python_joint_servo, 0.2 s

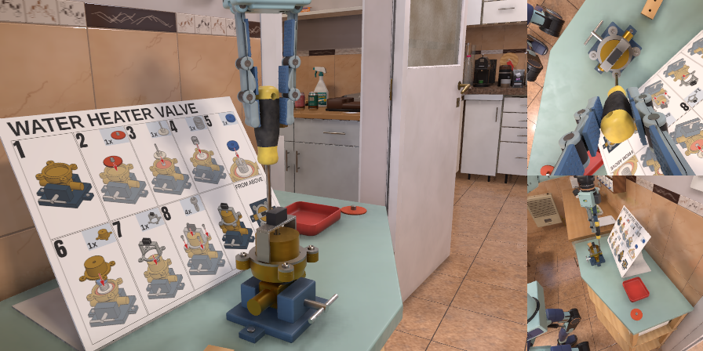R joints 10 25 48 76 -19 87 -101, 494 194 1106, 0 0 -100, 67 74 0, 33. Torso joints 284. Base. Camera 240 718 1157, 44 -87 -23, -90 -44 -3
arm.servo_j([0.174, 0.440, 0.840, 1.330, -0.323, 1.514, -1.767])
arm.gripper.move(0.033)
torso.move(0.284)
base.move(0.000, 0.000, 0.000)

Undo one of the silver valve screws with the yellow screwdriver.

arm.servo_j([0.221, 0.458, 0.914, 1.331, -0.357, 1.526, -2.128])
arm.gripper.move(0.023)
